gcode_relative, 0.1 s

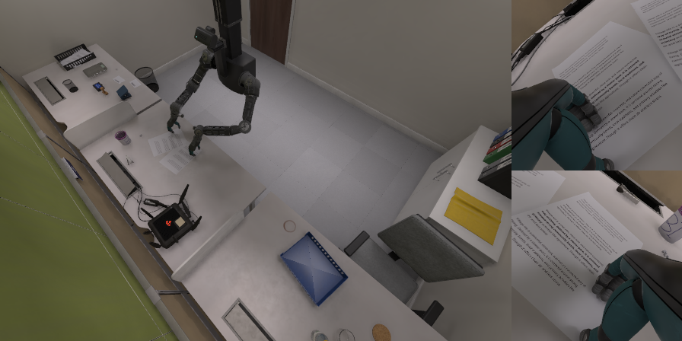R 593 -182 768, -10 1 -99, 99 -13 -10, 49, tips 14 16 124, 22 82 126, 4 79 126, -12 78 122. L 616 131 768, -10 -1 -99, -99 2 10, 48, tips 15 -16 124, 21 -80 126, 4 -78 126, -12 -78 122. Base. Camera 1007 1213 2253, -35 -34 -87, -69 72 -1

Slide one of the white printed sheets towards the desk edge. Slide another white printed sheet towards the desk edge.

T1 G91 G1 X-13.1 Y-14.2 Z-0.1 A0.2 B0.4 C0.5 S47.5
T1 M100 (index) 0.0 -1.8 0.0
T1 M100 (middle) 0.4 -1.5 -0.1
T2 G91 G1 X-15.7 Y12.6 Z-0.3 A-0.1 B-0.2 C0.4 S47.7
